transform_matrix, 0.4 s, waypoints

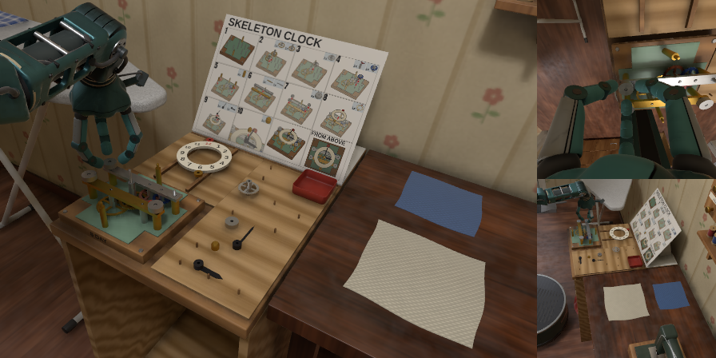R 370 279 851, -1 -2 -100, -21 -98 2, 30, tips 0 -23 152, 20 12 153, -20 12 153. Base. Camera 169 -356 1263, 56 59 -58, 76 -64 9
matrix: 0.977 -0.212 -0.013 0.370 -0.212 -0.977 -0.017 0.279 -0.009 0.019 -1.000 0.851; gripper: 0.030; thumb: 0.000 -0.023 0.152; index: 0.020 0.012 0.153; middle: -0.020 0.012 0.153
base: 0.000 0.000 0.000

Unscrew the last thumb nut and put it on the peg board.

matrix: 0.838 -0.545 0.020 0.370 -0.545 -0.838 0.013 0.280 0.010 -0.022 -1.000 0.841; thumb: 0.000 -0.024 0.152; index: 0.021 0.012 0.153; middle: -0.020 0.012 0.152
